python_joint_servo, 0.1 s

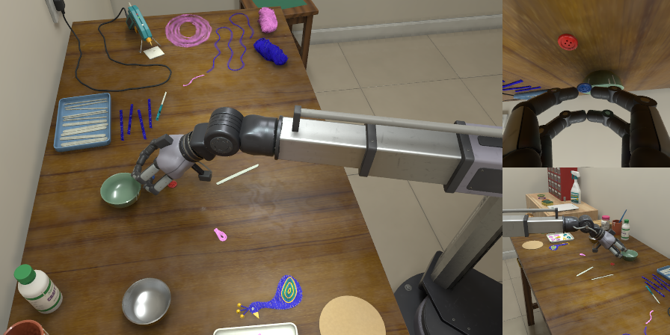R joints 62 135 135 0 -39 -90, 487 -835 808, 36 -69 -63, 89 46 0, 15, tips 18 -17 131, 18 14 131, -18 8 129, -18 -8 129. Torso joints 632. Camera 822 -301 1521, -52 -37 -77, -59 81 1
arm.servo_j([1.089, 0.135, 0.135, 0.001, -0.677, -1.569])
arm.gripper.move(0.015)
arm.move_thumb(0.018, -0.017, 0.131)
arm.move_index(0.018, 0.014, 0.131)
arm.move_middle(-0.018, 0.008, 0.129)
arm.move_ring(-0.018, -0.008, 0.129)
torso.move(0.632)

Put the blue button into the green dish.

arm.servo_j([1.069, 0.155, 0.155, 0.009, -0.677, -1.580])
arm.gripper.move(0.000)
arm.move_thumb(0.018, -0.014, 0.129)
arm.move_index(0.018, 0.008, 0.129)
arm.move_middle(-0.018, 0.007, 0.129)
arm.move_ring(-0.018, -0.007, 0.129)
